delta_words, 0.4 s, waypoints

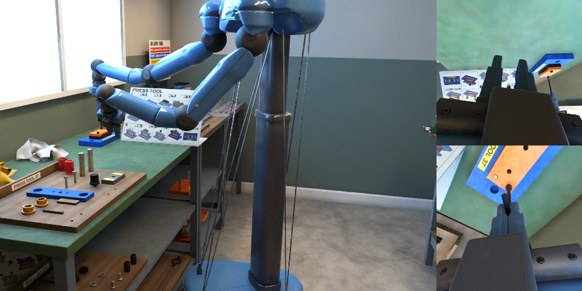R -606 368 2163, 0 100 0, -83 0 -55, 5. L -426 385 1714, -4 79 61, -95 -21 22, 22. Base. Camera 1376, 0 24 97, 100 -2 0

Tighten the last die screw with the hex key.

R down 5 near 1 ccw 5 close 5 L right 0 tipaway 0 B500500500
